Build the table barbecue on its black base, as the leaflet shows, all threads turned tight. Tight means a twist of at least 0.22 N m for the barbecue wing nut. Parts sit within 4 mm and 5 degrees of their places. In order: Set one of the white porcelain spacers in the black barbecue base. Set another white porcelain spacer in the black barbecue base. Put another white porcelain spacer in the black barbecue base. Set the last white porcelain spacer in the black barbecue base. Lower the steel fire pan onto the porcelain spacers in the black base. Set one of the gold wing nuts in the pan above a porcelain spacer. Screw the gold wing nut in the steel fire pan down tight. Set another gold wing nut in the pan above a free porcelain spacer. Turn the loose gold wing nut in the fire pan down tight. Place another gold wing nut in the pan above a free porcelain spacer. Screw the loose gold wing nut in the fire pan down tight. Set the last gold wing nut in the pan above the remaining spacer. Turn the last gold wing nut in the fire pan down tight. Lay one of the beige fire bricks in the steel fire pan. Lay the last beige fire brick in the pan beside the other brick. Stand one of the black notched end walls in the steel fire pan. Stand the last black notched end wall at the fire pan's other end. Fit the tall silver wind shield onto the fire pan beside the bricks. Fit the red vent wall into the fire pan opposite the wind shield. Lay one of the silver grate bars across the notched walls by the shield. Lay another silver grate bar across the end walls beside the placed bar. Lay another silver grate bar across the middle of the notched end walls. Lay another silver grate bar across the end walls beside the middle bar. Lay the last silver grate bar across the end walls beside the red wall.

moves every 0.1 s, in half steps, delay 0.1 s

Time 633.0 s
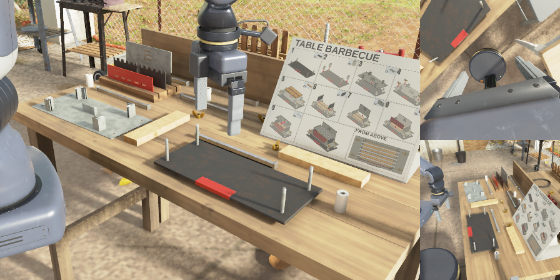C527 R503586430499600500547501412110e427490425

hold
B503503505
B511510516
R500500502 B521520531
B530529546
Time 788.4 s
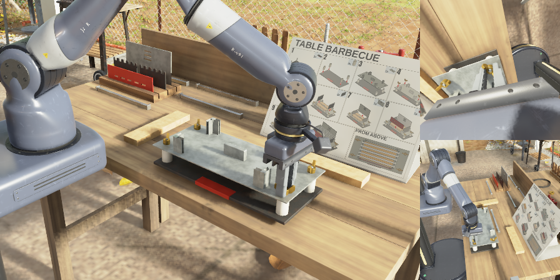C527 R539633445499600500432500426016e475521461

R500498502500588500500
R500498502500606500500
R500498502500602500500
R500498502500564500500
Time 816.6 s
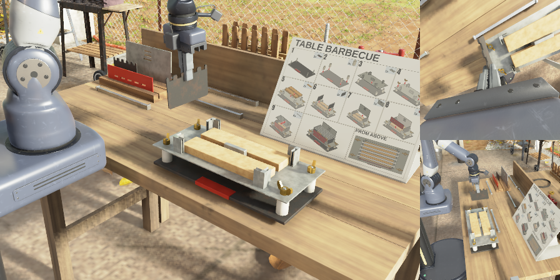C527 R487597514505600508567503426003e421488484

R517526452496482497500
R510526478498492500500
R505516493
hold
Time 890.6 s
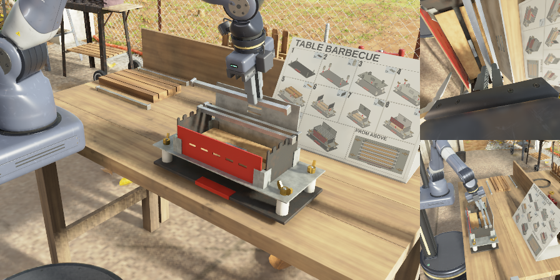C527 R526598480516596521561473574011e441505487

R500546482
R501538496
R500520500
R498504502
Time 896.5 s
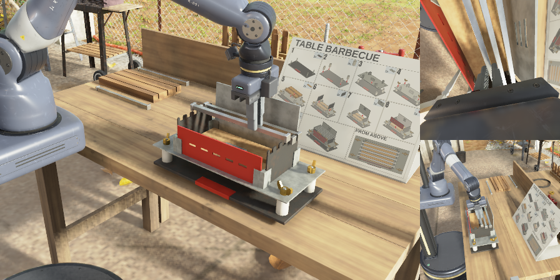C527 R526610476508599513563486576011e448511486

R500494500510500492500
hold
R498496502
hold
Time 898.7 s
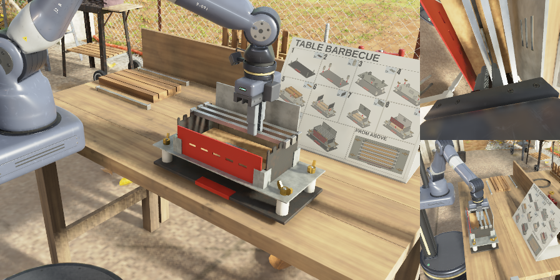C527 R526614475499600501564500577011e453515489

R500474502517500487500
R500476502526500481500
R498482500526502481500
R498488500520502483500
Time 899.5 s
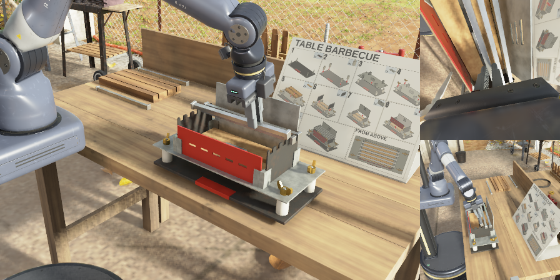C527 R526609476516597521562474574011e446509484

hold
R498508502
R498518502500500502500
R498514502
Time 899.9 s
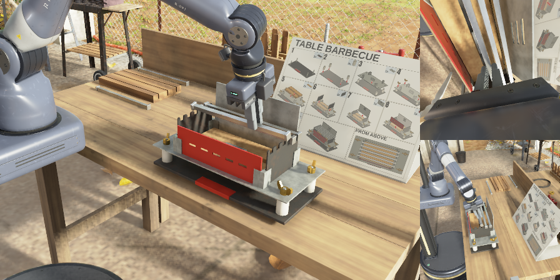C527 R526609475516596521562474574011e446510484

R498506502
R496504497498500500500
R496504497495500503500
R498504500488500510500
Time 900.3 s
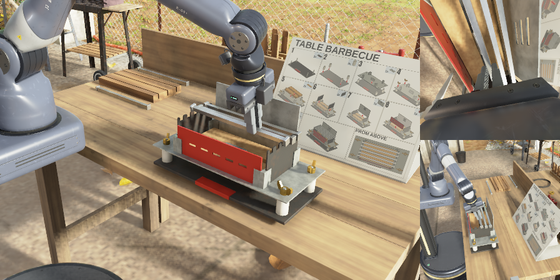C527 R525612475514597521562475574011e447511484

R498506502480500517500
R500506502476500520500
R502506502476500520500
R500504502486500511500
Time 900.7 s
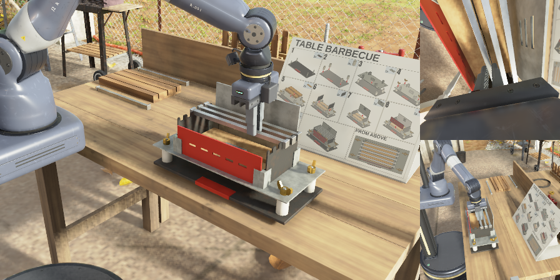C527 R526614475502600505564495577011e451513487

hold
hold
R498504500500502498510
R498504500500502500504
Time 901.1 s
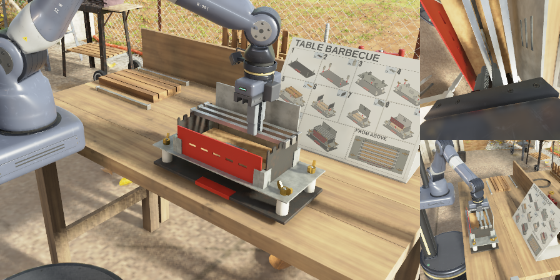C527 R526614475499600501564500577011e453515489

R500502502500500500500
R500500502
hold
hold
hold
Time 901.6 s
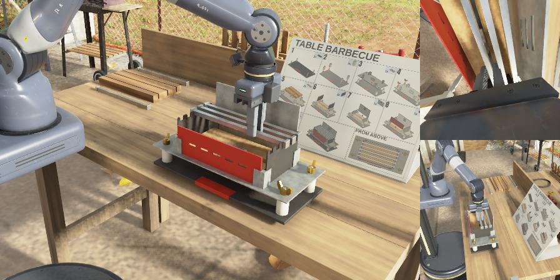C527 R526615476499600501564500577015e453515489

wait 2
R496480501
R493462507500500500515
R478456518
R463464534
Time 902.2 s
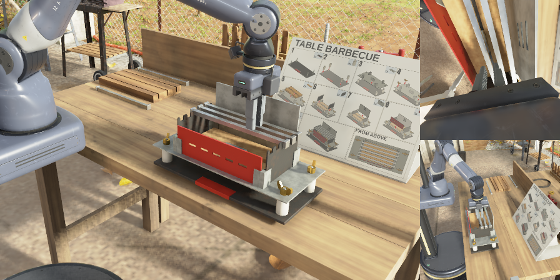C527 R525611476499600501564500577017e451513489

R443474552
R428482567
R420492576
R414498585
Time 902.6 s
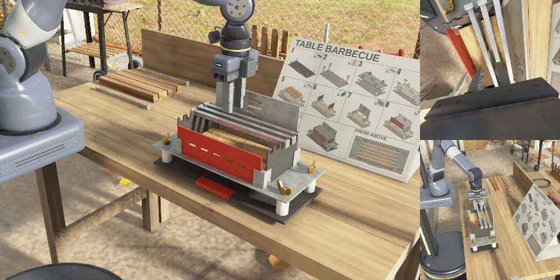C527 R511604489499600501564500577030e441504495

R416504587
R415508589
R420512588
R423514591
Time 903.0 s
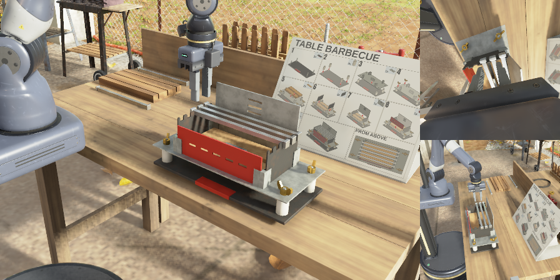C527 R495605506499600500564500577030e427495503

R425516593
R427518594
R428520596500498500500
R432522597
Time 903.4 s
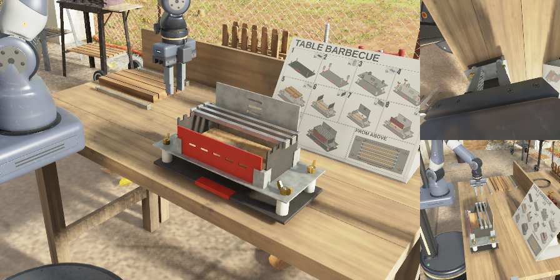C527 R476610528499600500564501577030e419492510

R432524599
R436526600
R438526600
R441528603
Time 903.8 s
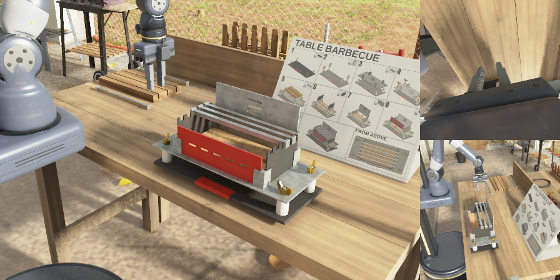C527 R461615550499600499564501577030e415492518

R443528603
R445530605
R449532606
R451536607
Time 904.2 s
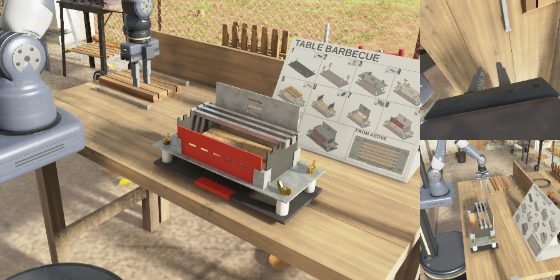C527 R448622572499600499564501577030e414495530

R453538607
R455540605
R461542594
R470544582
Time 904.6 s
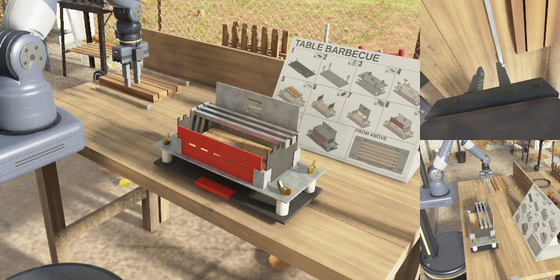C527 R437630595499600499564501577030e413503547

R481540555
R491532527
R498518508
hold
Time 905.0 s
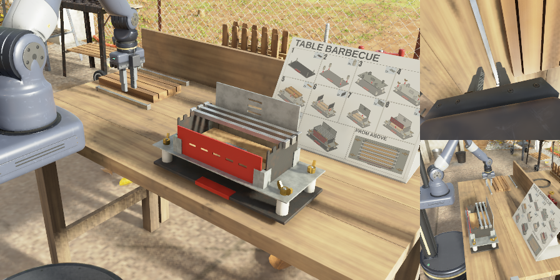C527 R433638605499600499564501577030e413511558

hold
hold
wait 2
R503498496
hold
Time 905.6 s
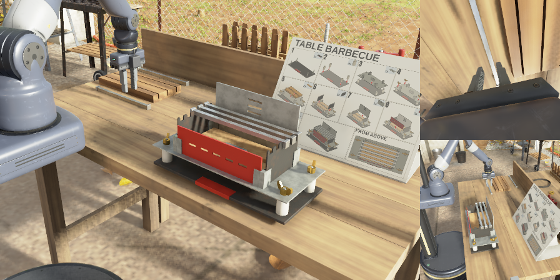C527 R433638605499600499564501577030e413511559

hold
hold
R502514498500500500494
R504530501
R504538501
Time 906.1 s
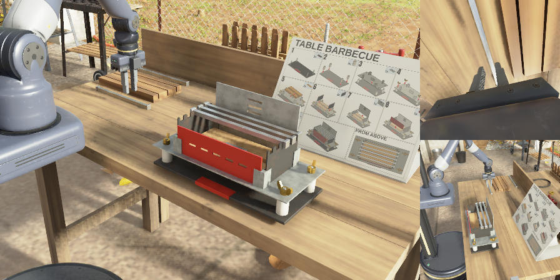C527 R434641605499600499564501577024e414512559

R502538498
R500532498
R500524498
R500512498500500498500
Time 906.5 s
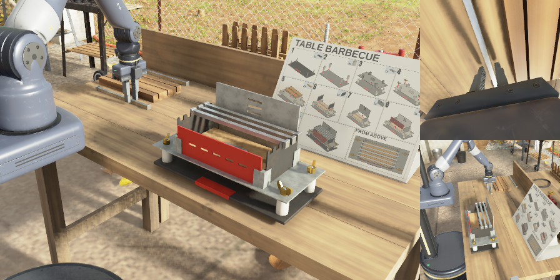C527 R434649605499600499564501577024e416517564

hold
hold
R500500498500500500476
hold
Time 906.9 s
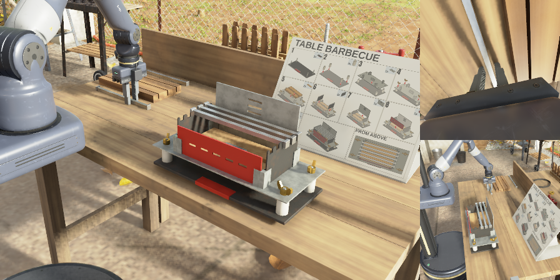C527 R434650605500600499564501577024e416518564

hold
hold
hold
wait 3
R500474498
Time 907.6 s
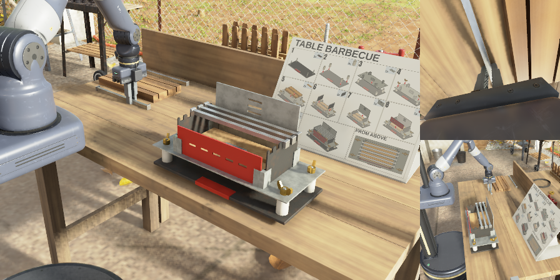C527 R434650605500600499564501577011e416518565

R501450496
R503442486502500500500
R508442471
R518440449502502498500
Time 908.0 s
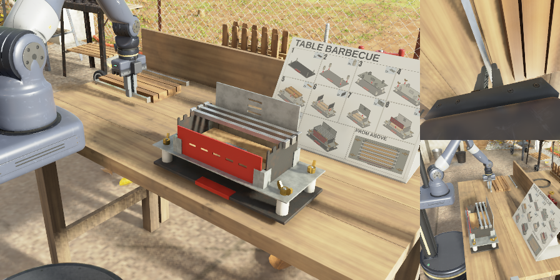C527 R434642604500600499563501577011e415513560

R526440428504500499500
R534444409504500499500
R540446398505500497500
R541450396503500496500
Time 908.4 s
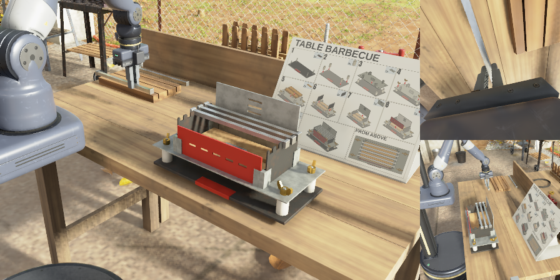C527 R439631592501600501564498577011e414502545

R543454394503500496500
R549458393503500496500
R551462394505500497500
R553464394505500497500
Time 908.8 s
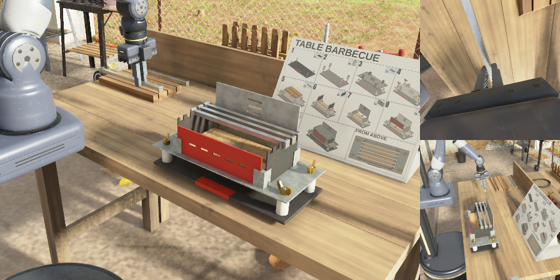C527 R450619567504600505563494577011e412493526

R555466395503500496500
R559466395503502496500
R561468396503500496500
R563472396503500496500
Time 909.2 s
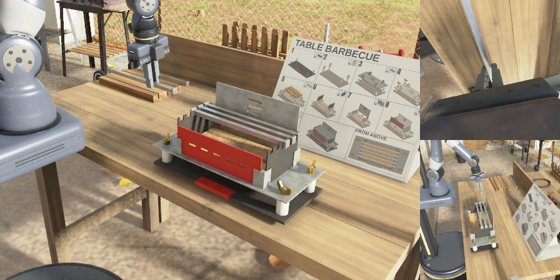C527 R462612544506599508563490577011e409490513

R565472397503500496500
R568474401505500495500
R570478402
R574480402503502496500
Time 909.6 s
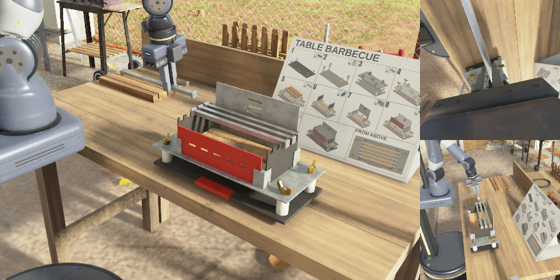C527 R475607524509599511563486577011e411489505

R576480403505502497500
R578482405505500497500
R580486405503500494500
R581492408503500494500
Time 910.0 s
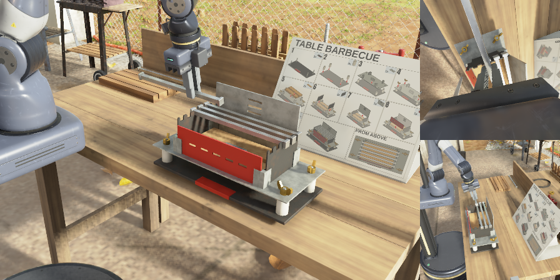C527 R493602501512598515562481576011e420492498

R583494410505500497500
R580502416505500497500
R575510421503500496500
R561518439503500496500
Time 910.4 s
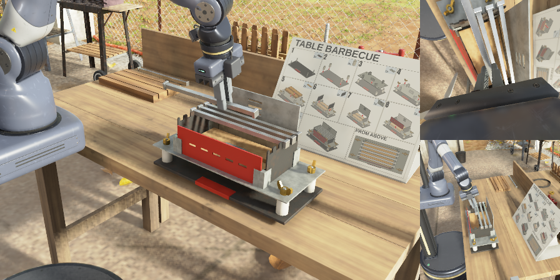C527 R511602481515597519561476575011e433499489

R545526456
R525530478
R511530494
R504516501
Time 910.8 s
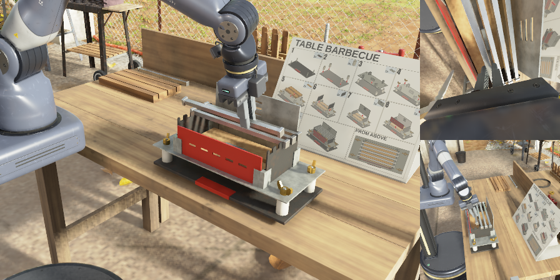C527 R522608471516597520561475575011e443507483

hold
hold
R496498501502500500500
hold
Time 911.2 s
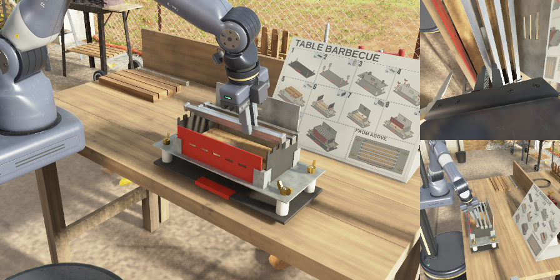C527 R523610471516597520561475575011e444508482

hold
R496496501
R494502501502500498500
R496512501
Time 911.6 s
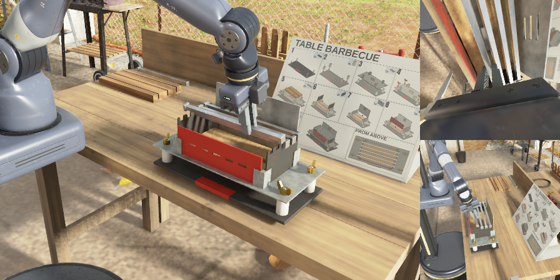C527 R522610471516597520561474575011e444508482

R498516500
R498510500
R496504499500500502500
R494500497497500504500
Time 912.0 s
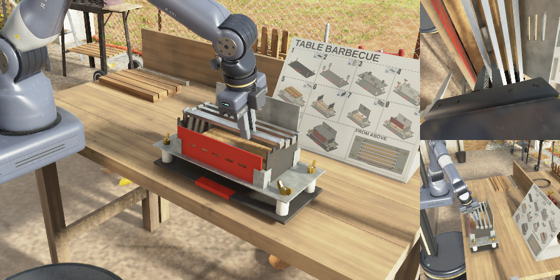C527 R522613471517596521561473575011e445509481

R496502499492498509500
R496504499483498515500
R498508500478498518500
R498508502476498520500
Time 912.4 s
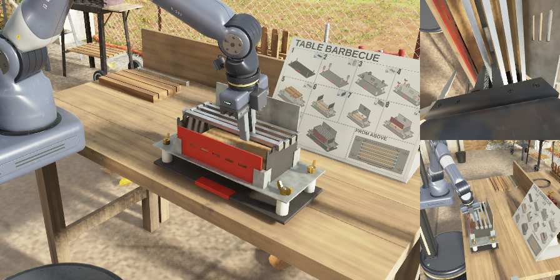C527 R522614470511598514562482576011e447510483

R498506500480498517500
hold
hold
hold
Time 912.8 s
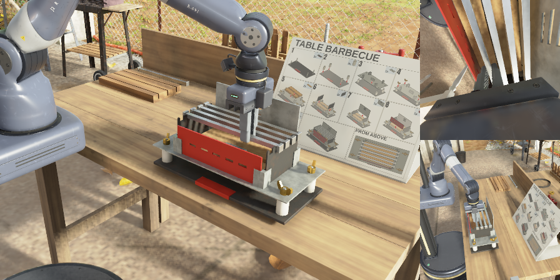C527 R521616470500600501563499578011e450513486

R498502500498500500510
R498502500498500500504
hold
hold
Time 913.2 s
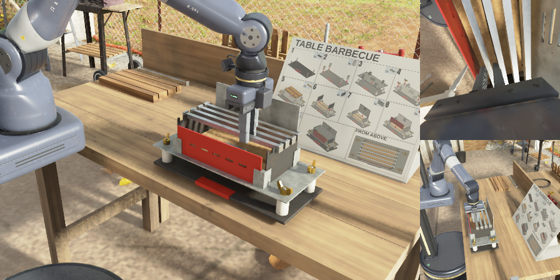C527 R521616470500600500563500578015e450513486

R500498502
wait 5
R496498501
hold
R498500502
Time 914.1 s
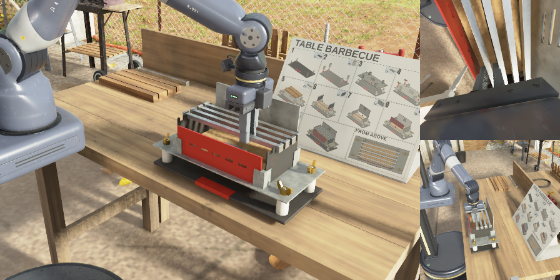C527 R521616470500600500563500578015e450513487

hold
hold
R498472502
R498446502
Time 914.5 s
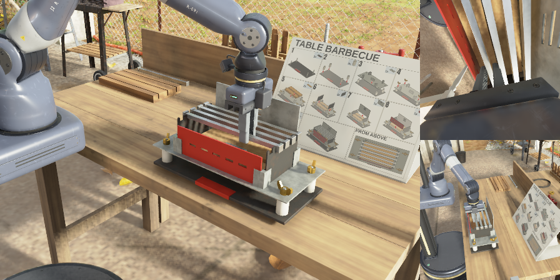C527 R521616471500600500563500578015e450513487

R496436509
R494442519500500500509
R489448537
R481456553502500498500
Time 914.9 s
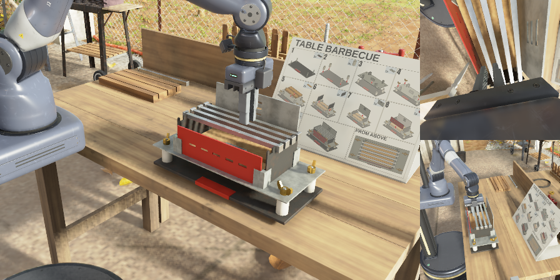C527 R521604473500600500563499578017e445508489

R476464573
R472468592
R467476608502500498500
R463486615
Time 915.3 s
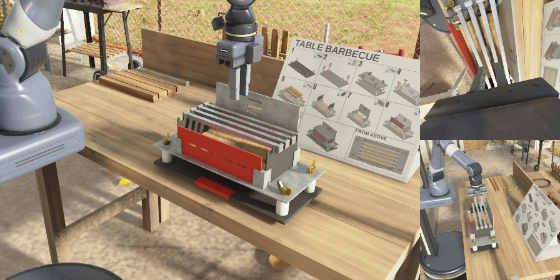C527 R516596488501600501563498578024e438502496

R463492619502500498500
R464496623
R464500621504500499500
R464506619
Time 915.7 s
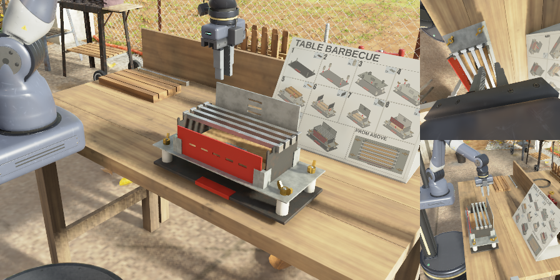C527 R508593514502600502563497578024e430497505

R463508619504500499500
R464510619
R464512619
R464514619504500499500
